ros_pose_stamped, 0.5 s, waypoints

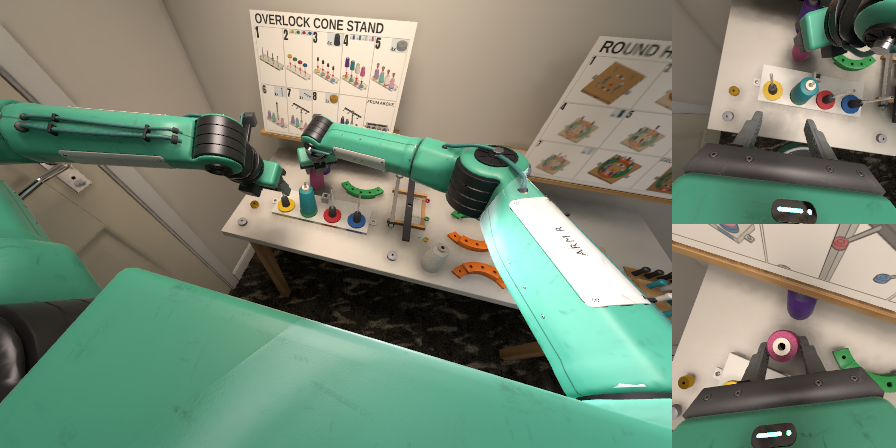R 679 246 81, 40 24 -89, 50 -87 -1, 44. L 468 279 188, 46 0 -89, 0 -100 0, 62. Base. Camera 126 23 588, 56 16 -81, 27 -96 0
right_pose: {position: {x: 0.6794, y: 0.2456, z: 0.0812}, orientation: {x: -0.939, y: -0.250, z: -0.228, w: 0.065}}
right_gripper: {position: 0.0444}
left_pose: {position: {x: 0.4680, y: 0.2791, z: 0.1882}, orientation: {x: -0.972, y: -0.001, z: -0.236, w: 0.001}}
left_gripper: {position: 0.0621}
base: {forward: 0.0000, left: 0.0000, turn_left: 0.000}

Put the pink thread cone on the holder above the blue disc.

right_pose: {position: {x: 0.6182, y: 0.1892, z: 0.2020}, orientation: {x: -0.929, y: -0.281, z: -0.229, w: 0.072}}
right_gripper: {position: 0.0346}
left_pose: {position: {x: 0.4678, y: 0.2790, z: 0.1884}, orientation: {x: -0.972, y: -0.001, z: -0.237, w: 0.001}}
